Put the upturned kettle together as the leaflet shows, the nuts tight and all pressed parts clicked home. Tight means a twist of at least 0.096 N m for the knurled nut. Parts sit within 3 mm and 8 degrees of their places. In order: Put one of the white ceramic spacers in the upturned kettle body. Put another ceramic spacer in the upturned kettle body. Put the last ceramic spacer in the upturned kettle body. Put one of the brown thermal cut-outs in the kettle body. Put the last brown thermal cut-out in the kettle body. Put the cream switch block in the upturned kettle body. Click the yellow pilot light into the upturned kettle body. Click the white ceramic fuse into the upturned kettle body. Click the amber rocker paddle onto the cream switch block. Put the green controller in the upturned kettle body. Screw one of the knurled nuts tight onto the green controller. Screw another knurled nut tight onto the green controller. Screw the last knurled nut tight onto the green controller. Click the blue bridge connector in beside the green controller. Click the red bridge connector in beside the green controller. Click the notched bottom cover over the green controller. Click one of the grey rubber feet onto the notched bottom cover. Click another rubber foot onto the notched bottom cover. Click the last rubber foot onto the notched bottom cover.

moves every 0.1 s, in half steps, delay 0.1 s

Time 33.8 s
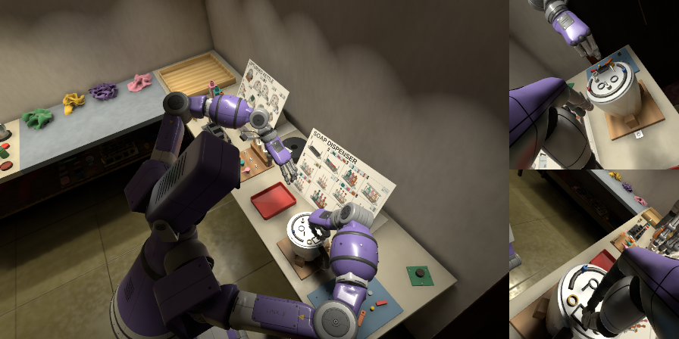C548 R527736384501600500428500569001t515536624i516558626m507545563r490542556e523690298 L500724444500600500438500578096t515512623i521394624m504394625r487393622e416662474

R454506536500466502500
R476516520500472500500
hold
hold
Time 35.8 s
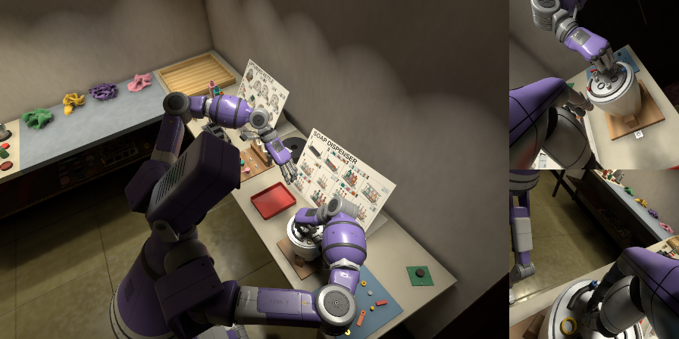C548 R518745390497600501415497552001t515536624i516558626m507545563r490542556e525696309 L500723444500600500438500578096t515512623i521394624m504394625r487393622e416662474

hold
Rt501504499i501495499
Rt500499500i500499500
Ri500501500
Rt500499500i500502500
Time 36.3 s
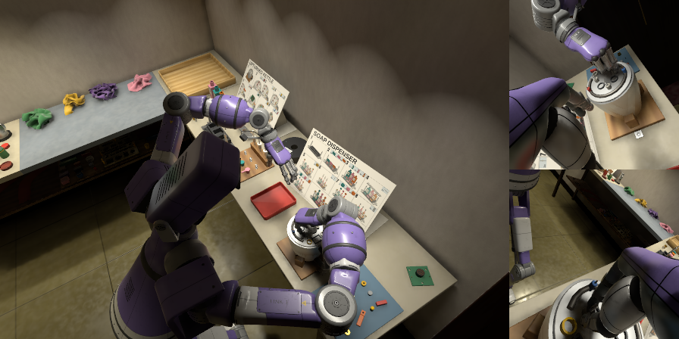C548 R518745390497600501415497552002t515534624i516559626m507545563r490542556e525696309 L500723444500600500438500578096t515512623i521394624m504394625r487393622e416662474

Rt500498500i500503500
Rt500497500i499503500
Rt500495500i499506499m500499504r500499504
Ri499504499r500498506
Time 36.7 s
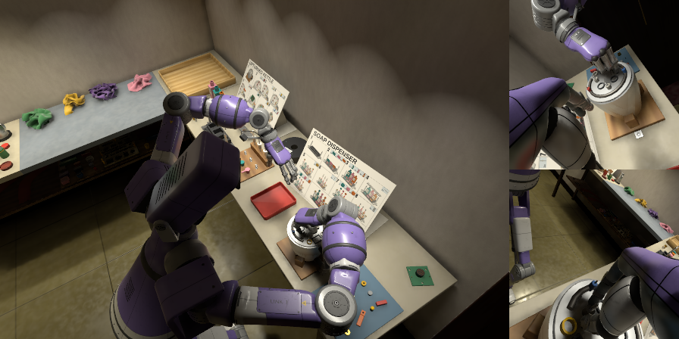C548 R518745390497600501415497552007t515532624i515562626m507545563r490542556e525696309 L500723444500600500438500578096t515512623i521394624m504394625r487393622e416662474

Rm500499508r500498506
Ri500501500m500500505r500499506
R500488500m499500504
R500468500m499500502
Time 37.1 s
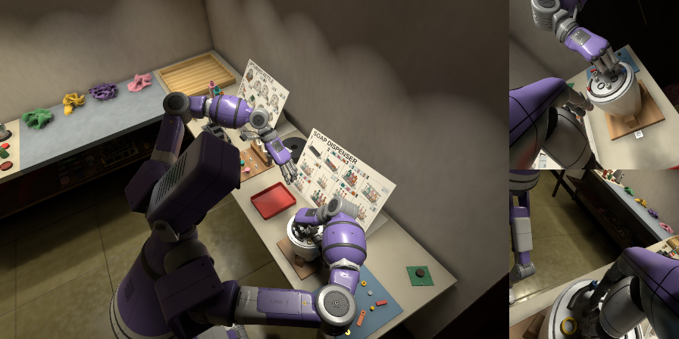C548 R518745390497600501415497552011t515529624i515566625m507544570r490540564e525696309 L500723444500600500438500578096t515512623i521394624m504394625r487393622e416662474

R508454484500504500500m500500502r500500501e498474484
R524454460500512500500m500500502r500500501e492472454
R538472434500520500500m500500502e487484432
R547496418498526500500m500500502e479498416
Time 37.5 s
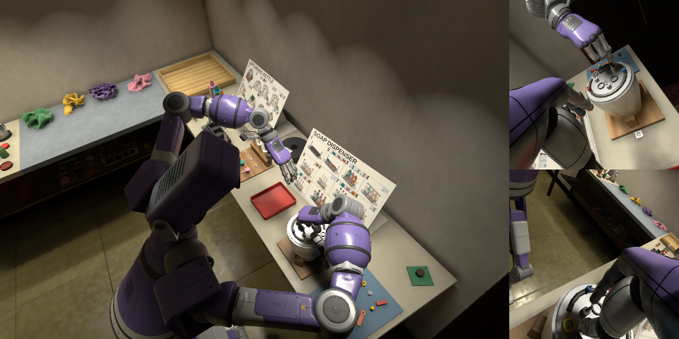C548 R521736385497600502418497557011t515528624i515566625m506543572r490540566e525692305 L500723444500600500438500578096t515512623i521394624m504394625r487393622e416662474

R551512410498530500500e473504412
R551518410498532500500e471506420
R551524412498532500500e469508428
R549536414498530500500e466510434
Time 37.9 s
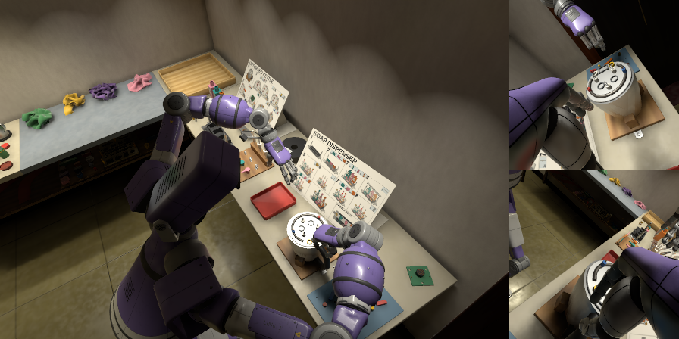C548 R532738366497600501432497574011t515528624i515566625m506543574r490540566e520692288 L500723444500600500438500578096t515512623i521394624m504394625r487393622e416662474

R543554424498530498500
R536572438498532498500
R530586448498532498500
R526592454498530498500
